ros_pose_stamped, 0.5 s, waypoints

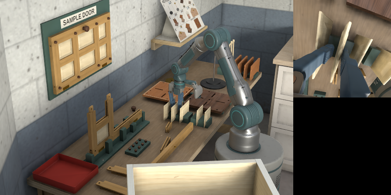R 494 -241 75, 0 0 -100, -100 2 0, 24. Base. Camera -448 2036 1310, 41 -81 -43, -89 -45 0
pose: {position: {x: 0.4940, y: -0.2408, z: 0.0746}, orientation: {x: -0.698, y: 0.716, z: 0.001, w: 0.002}}
gripper: {position: 0.0243}
base: {forward: 0.0000, left: 0.0000, turn_left: 0.000}

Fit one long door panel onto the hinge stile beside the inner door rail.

pose: {position: {x: 0.4951, y: -0.2400, z: 0.0706}, orientation: {x: -0.698, y: 0.716, z: 0.001, w: 0.002}}
gripper: {position: 0.0003}
base: {forward: 0.0000, left: 0.0001, turn_left: 0.000}
